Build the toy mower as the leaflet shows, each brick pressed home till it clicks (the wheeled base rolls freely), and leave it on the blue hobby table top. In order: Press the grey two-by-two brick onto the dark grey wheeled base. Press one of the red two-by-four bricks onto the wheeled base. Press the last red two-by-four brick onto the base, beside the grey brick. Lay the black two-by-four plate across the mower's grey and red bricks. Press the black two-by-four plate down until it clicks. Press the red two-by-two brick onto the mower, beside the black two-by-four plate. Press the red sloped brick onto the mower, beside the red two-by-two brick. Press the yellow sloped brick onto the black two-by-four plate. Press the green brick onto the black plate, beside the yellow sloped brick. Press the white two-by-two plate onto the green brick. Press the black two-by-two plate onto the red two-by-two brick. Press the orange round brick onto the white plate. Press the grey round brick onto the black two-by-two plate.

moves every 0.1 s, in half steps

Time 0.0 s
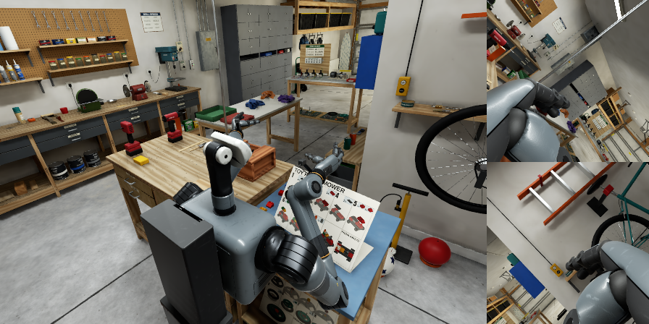C527 R570612478499497600597476500096t517487622i529606624m506607625r482607621e558696384 L501597553577491563563507423096t517513622i529394624m506393625r482393621e443684494

hold
R503486517491494503500 L502478504499502502500
R506464545474484507500 L507448512499504504500
R499442562458476508500 L523458535497508512500
R486428563448472509500e563374622 L546502565494516523500e498466528
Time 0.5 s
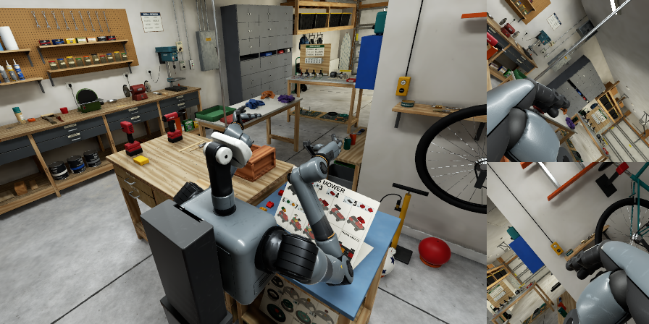C527 R569604487486518597597482517096t517487622i529606623m506607625r482607621e565686397 L505590558581498559559510420096t517513622i529394623m506393625r482393621e446678500

R466414543444472508500e549348620 L557540577496522531500e477480516
R446402509442472507500e528332613 L556562574495526535500e469488510
R437402496449476504500e507336594 L553578557498530539500e462492506
R443414505461482500500e505352557 L551588542501532542500e459494504
R465444513476490500500e508398524 L550598526501532544500e456494501
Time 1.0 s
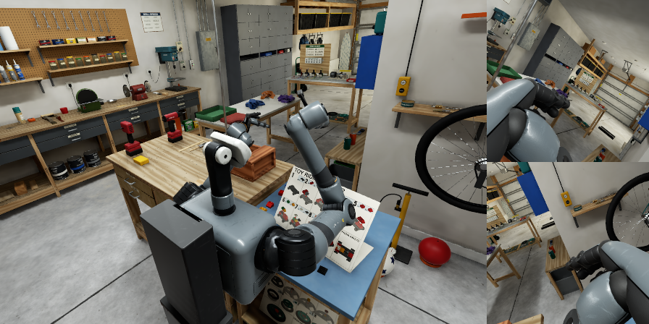C527 R555583491466556576591499541096t517487622i529606623m506607625r482607621e572645423 L520609574588529537531524408096t517513622i529394623m506393625r482393621e439674503

R488476507 L547606512503532546500e454492500
L542608499508534546500
L538608490510534546500
L534610482511532544500
L530610477514528541500
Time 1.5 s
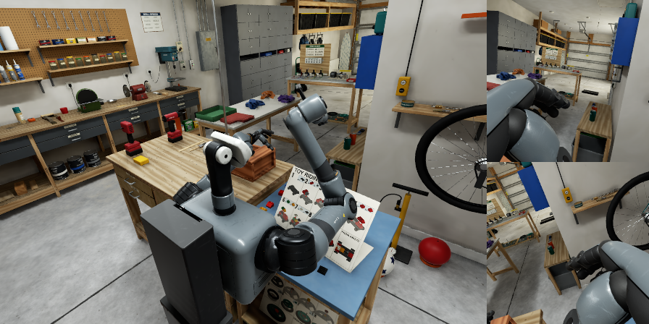C527 R555581492466557574591500542096t517487622i529606623m506607625r482607621e572639424 L530639571577561517491537408096t517513622i529394623m506393625r482393621e428672502

L528610473514526536500
L528608469514526533500e475498495
L524598468513522528500
L518584473510516521500
L511556481507510512500
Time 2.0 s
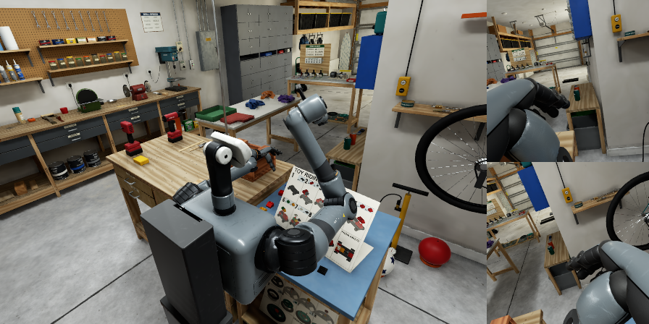C527 R555581492466557575591500542096t517487622i529606623m506607625r482607621e573640424 L536665564562578512464541417096t517513622i529394623m506393625r482393621e422673500

L506522492
hold
L500498500
hold
R500496500 L500498500
R500490500e501488498 L500490500e499488502
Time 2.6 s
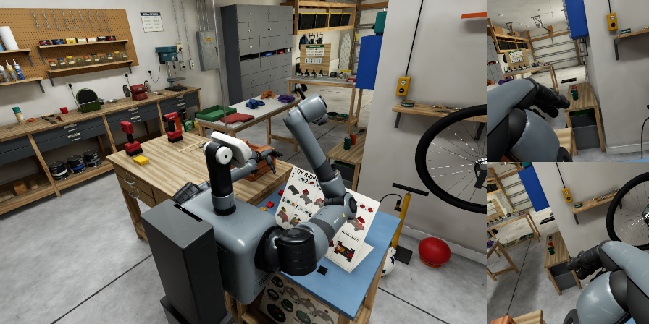C527 R555581492466557575591500542096t517487622i529606623m506607625r482607621e572639424 L537666563562578512463542417096t517513622i529394623m506393625r482393621e422674500

R501480498e501480498 L500480500e499476502
R499470497e500470500 L498470499e500468500
R499462497e500462500 L498462499e500462500
R498454499e500454500 L498452499e501456503
R500446500e498448503 L500446500e502454504
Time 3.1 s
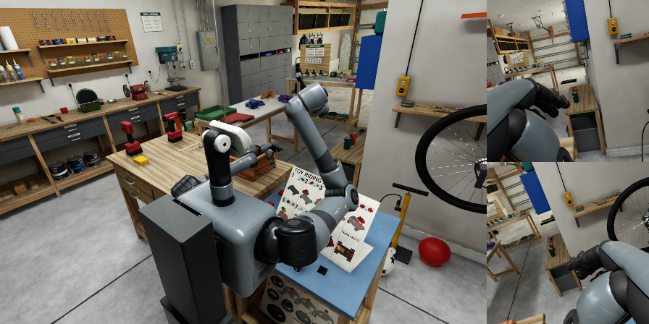C527 R555571491466557575591500542096t517487622i529606623m506607625r482607621e573631424 L537656563562578512463542417096t517513622i529394623m506393625r482393621e422665500

R500452500e499452502 L500452500e501456503
R500458500e500458500 L501458498e502458501
R500462500e500460500 L501460498e500460500
R500458500e500458500 L500458500e502458501
R500460500e500460500 L500460500e500460500
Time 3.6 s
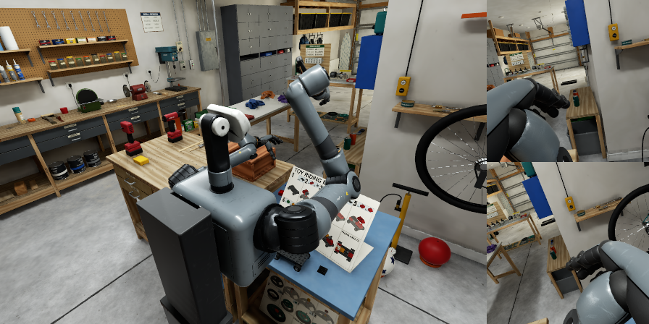C527 R555559492466557575591500542096t517487622i529606623m506607625r482607621e572619424 L537644563562578511463542417096t517513622i529394623m506393625r482393621e422654500

R500458500e500458500 L500458500e500460500
R500460500e500460500 L500460500e500460500
R501462498e500462500 L500460500e500460500
R501464498e500464500 L500462500e500462500
R500462500e500462500 L500462500e500462500
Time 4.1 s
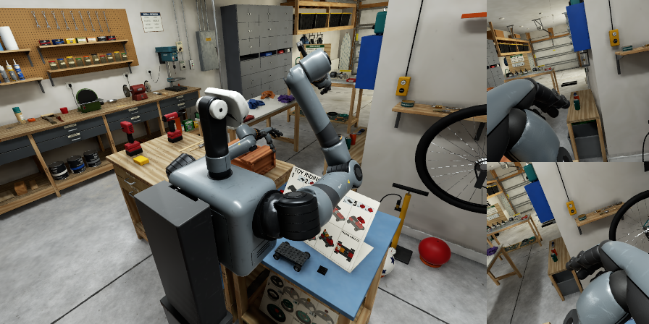C527 R555549492466557575591500542096t517487622i529606623m506607625r482607621e573608424 L537634563562578512463542417096t517513622i529394623m506393625r482393621e422643500

R498462499e500460500 L498462499e500462500
R498462499e500462500 L498462499e501462498
R500460500e500460500 L500460500e501460498
R500456500e500454500 L500456500e502456501
R500456500e500456500 L501456498e499456502
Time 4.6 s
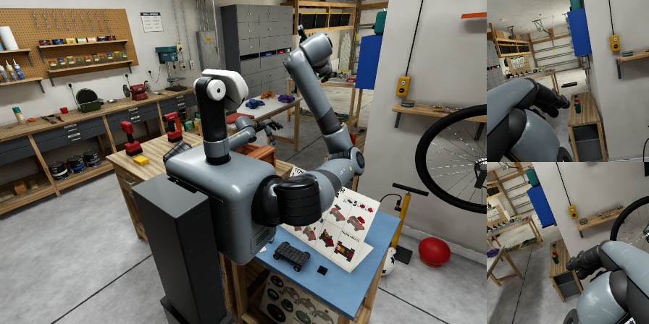C527 R555538492466557575591500542096t517487622i529606623m506607625r482607621e573597424 L537623563562578512463542417096t517513622i529394623m506393625r482393621e422632500

R500458500e500458500 L501458498e500458500
R500458500e500460500 L500458500e500458500
R501460498e500460500 L500460500e500460500
R499460497e500460500 L500460500e500460500
R498460499e500460500 L500460500e500460500
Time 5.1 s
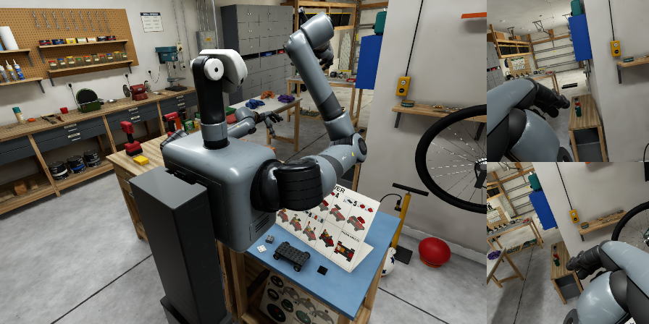C527 R555527492466557575591500542096t517487622i529606623m506607625r482607621e573586424 L537612563562578512463542417096t517513622i529394623m506393625r482393621e422621500

R500462500e500462500 L498460499e500460500
R500468500e501468498 L498468499e499464497
R500476500e501476498 L500478500e501470496
R500488500 L500488500
hold
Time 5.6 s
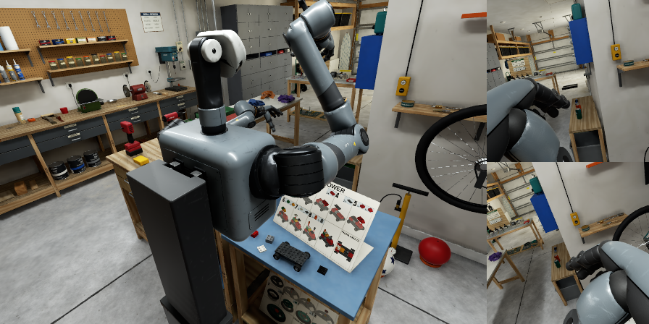C527 R555521491466557575591500542096t517487622i529606623m506607625r482607621e573579423 L537606563562578512463542417096t517513622i529394623m506393625r482393621e422613500

hold
hold
hold
hold
hold
Lr501507501
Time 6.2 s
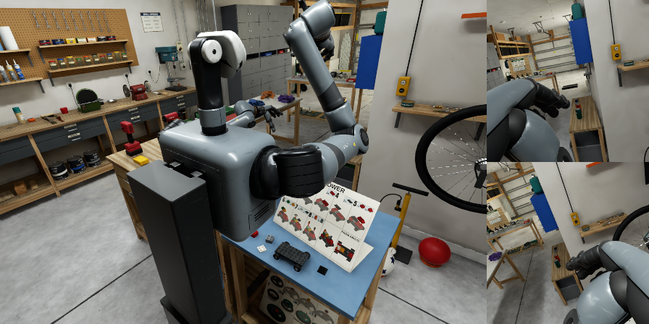C527 R555521492466557575591500542096t517487622i529606623m506607625r482607621e573579424 L537606563562578512463542417096t517513622i529394623m506393625r482393621e422613500

Lr503532498
R500498500 Lr505560475
Lr504555450
Lr502530454
hold
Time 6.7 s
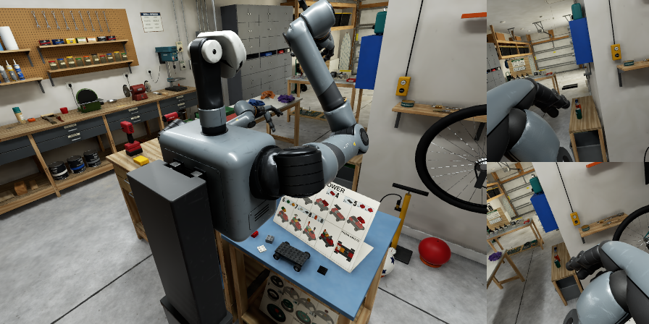C527 R555521492466557575591500542096t517487622i529606623m506607625r482607621e573579424 L537606563562578512463542417096t517513622i529394623m506393625r487460574e422613500

Lr500502492
Lr500500495
L497508486499500502500t500495501i500504501m500505500r500499496
L492526461499500504500t500490502i499510501m500511500
L485546437499500509500t500486502i499511501m500512500
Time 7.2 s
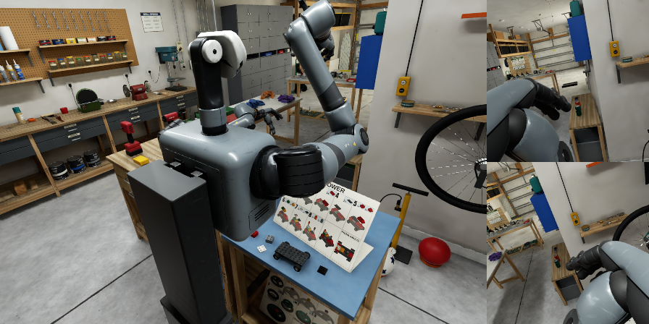C527 R555521492466557575591500542096t517487622i529606623m506607625r482607621e573579424 L535610558560579511462541417089t517507623i528402625m506401625r487460567e420615498

L480566422498498511500t500489501i499512500m500512500
L481578414497498515500t500493500i499511500m500512500
L483582414496498517500i499510500m500511500
L482582416496498517500t500496498i500504500m500505500
L481584417495498518500t500495500i500499500m500501500e477520463
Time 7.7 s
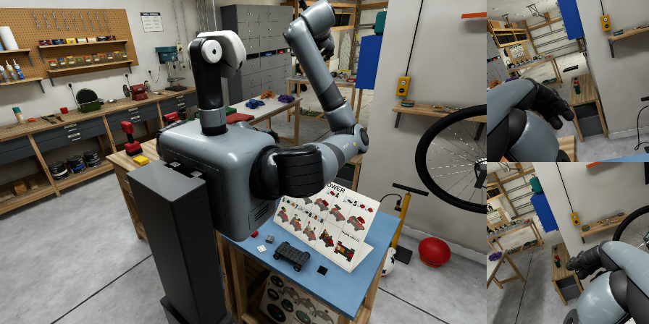C527 R555521492466557575591500542096t517487622i529606623m506607625r482607621e573579424 L530631536548587510459533415063t517495624i527416625m506416625r487460567e413624487

L481584417495498521500t500492500i500505499m500505499r500500499
L482584416495498521500t500499500i500501500m500502500r500500501
L482582416495498521500t500498500i500501500r500500501
L484582417495498521500t501483498i499508500m500507499r500500498
L484582417494498520500t500499500i500501500m500499500r500500499e497518469
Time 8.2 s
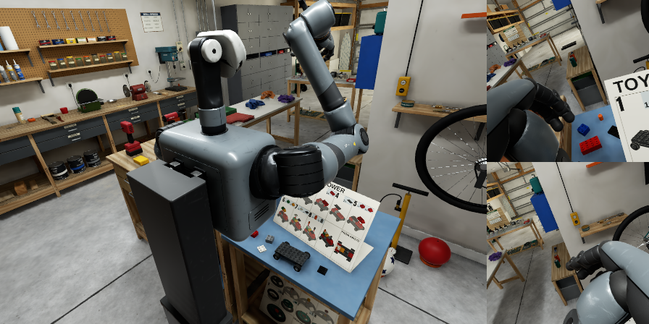C527 R555521492466557575591500542096t517487622i529606623m506607625r482607621e573579424 L524654514531595508456521413045t518483623i526421625m506422624r487460566e410630477

L482584416493498522500t500502500
L481584417495498521500t499507500r500500501
L481584417494498520500
L481584417494498520500
L481584417495500518500e506518466
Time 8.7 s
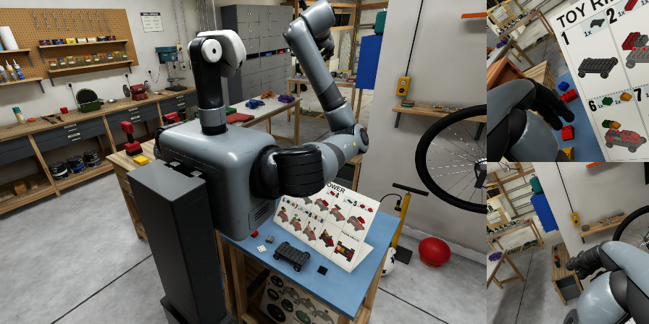C527 R555521492466557575591500542096t517487622i529606623m506607625r482607621e573579424 L519677491512599503455509411055t517489623i527418625m506417624r487460566e410635466

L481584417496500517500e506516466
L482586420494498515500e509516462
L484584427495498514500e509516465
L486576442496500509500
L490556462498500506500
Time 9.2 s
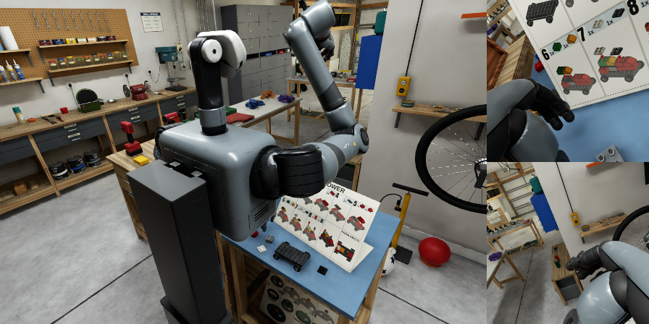C527 R555521492466557575591500542096t517487622i529606623m506607625r482607621e573579424 L514698473501600500455500411055t517489623i527418625m506417624r487460566e412640457

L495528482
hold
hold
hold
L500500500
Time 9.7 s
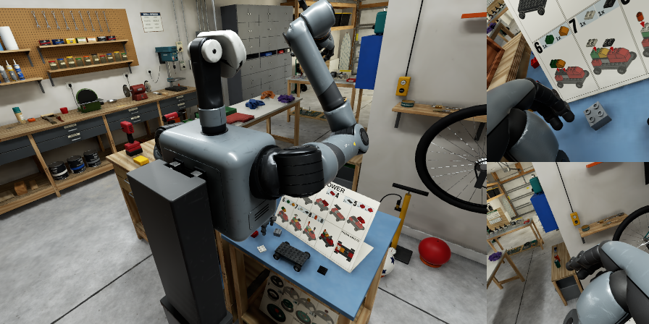C527 R555521492466557575591500542096t517487622i529606623m506607625r482607621e573579424 L514700472500600500456500410055t517489623i527418625m506417624r487460566e413640456

L502500501t500497500i500502500m500502500
L520490513t500496500m500501500
L540480527500502500500t501484499i499508500m500507499r500500499
L548492532500504500500t500498500i500503500m500504500r500500501
L546514529t501489498i499507499m500507499r500500499
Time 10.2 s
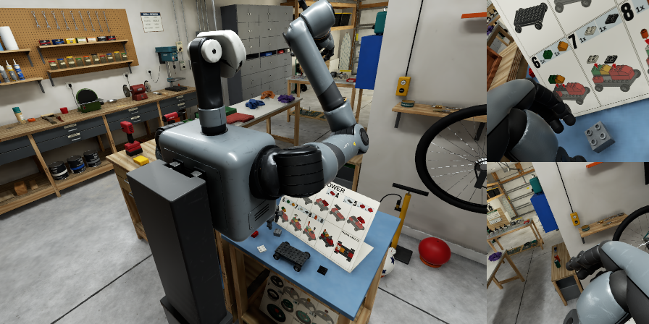C527 R555521492466557575591500542096t517487622i529606623m506607625r482607621e573579424 L521699477500600500454500411041t517480623i526424625m506423624r487460566e418641458

L529516517500502500500t500505501i500498500m500500501r500500501e528502516
L510506507
hold
Li500499500m500499500
hold
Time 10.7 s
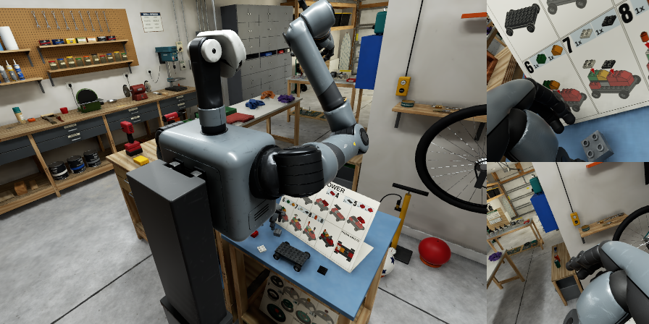C527 R555520492466557575591500542096t517487622i529606623m506607625r482607621e573579423 L524700478500600500453500412045t517484624i526422625m506422625r487460567e422642460

hold
L511518498
L519538496
L518544495
L508542498
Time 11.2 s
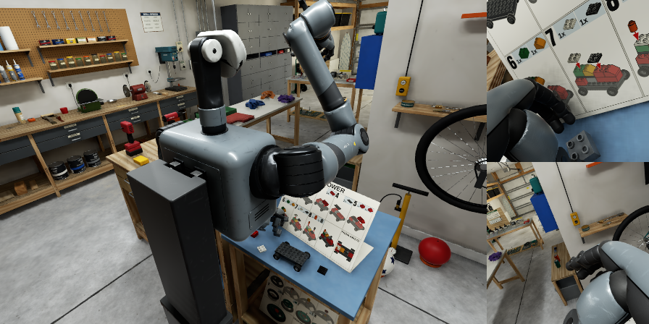C527 R555521492466557575591500542096t517487622i529606623m506607625r482607621e573579424 L527708478499600500453500412045t517484624i526422625m506422625r487460567e426643459

L503530499
L500516500
L498506499
hold
L500500500
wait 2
